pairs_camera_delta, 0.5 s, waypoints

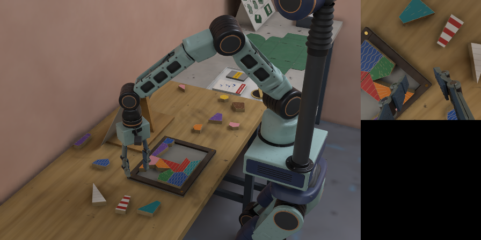R -150 162 1620, 2 84 54, -85 30 -43, 58. Base. Camera 1086, -1 -84 -54

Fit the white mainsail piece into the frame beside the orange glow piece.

position x=-134 y=+59 z=-65 rotation rx=-0.3 ry=-0.3 rz=+0.5 | base forward=+0 left=+0 turn_left=+0.0
